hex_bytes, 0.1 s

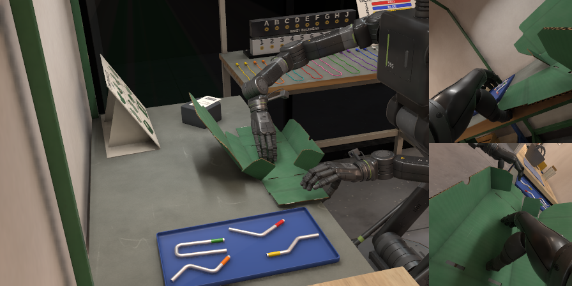R 136 782 1510, -1 100 -4, 18 -3 -98, 96, tips 15 -13 122, 21 106 124, 4 106 125, -13 107 122, -28 104 102. L 239 767 1218, -73 64 -24, 60 77 21, 73, tips 15 -2 124, 21 -90 125, 4 -89 125, -12 -90 121, -28 -92 108. Base. Camera 1646, -3 44 90, 100 6 0

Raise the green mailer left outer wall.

80080080080080080012680080080080080080080080080080080080080080080082176F7837B777077F451800800800800800800800800800800800800800800800800800800
